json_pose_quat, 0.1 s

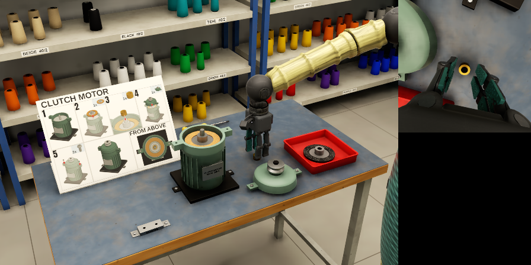R 711 -227 40, 0 0 -100, 94 -34 0, 44. Base. Camera -16 837 882, 59 -63 -52, -74 -67 -3
{"arm": {"position": [0.711, -0.227, 0.040], "rotation": [0.001, -0.820, -0.573, 0.002], "gripper": 0.044}, "base": [0.000, 0.000, 0.000]}

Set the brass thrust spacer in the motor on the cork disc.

{"arm": {"position": [0.710, -0.226, 0.024], "rotation": [0.000, -0.819, -0.573, 0.001]}}
